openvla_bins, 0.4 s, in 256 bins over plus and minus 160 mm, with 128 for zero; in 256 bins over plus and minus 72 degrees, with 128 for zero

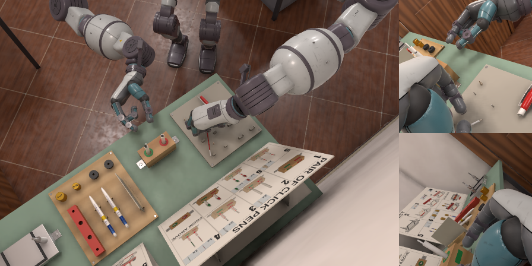R -177 -33 1061, 53 81 -24, -84 50 -19, 17, tips 21 32 154, 23 84 155, 9 54 93. L 24 -16 1077, 0 34 94, 98 -19 7, 3, tips 24 -41 133, 27 -75 135, 9 -54 93. Base. Camera 1838, 0 -34 -94

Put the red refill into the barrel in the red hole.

128 128 128 128 128 128 36 128 128 128 128 128 128 128 128 128 126 128 144 127 127 127 6 128 128 128 128 128 128 128 128 128 128 128 128
